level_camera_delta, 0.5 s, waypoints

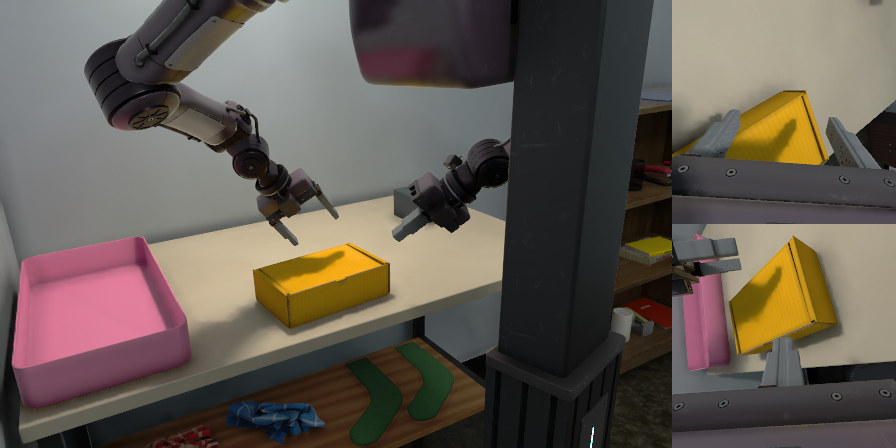R 103 358 947, -72 66 22, 69 67 26, 0. L -64 374 1051, 49 80 35, 85 -53 2, 91. Base. Camera 500, -2 33 94, 100 5 0

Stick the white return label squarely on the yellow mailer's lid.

R578524670498555523528 L500500500 B500500500
